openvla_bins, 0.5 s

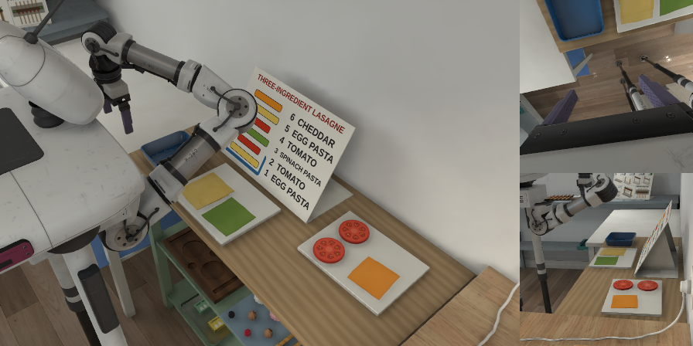R -373 -144 1275, 0 76 65, 63 51 -58, 110. Camera 1848, 0 -76 -65

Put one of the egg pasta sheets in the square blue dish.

149 140 139 128 128 128 162
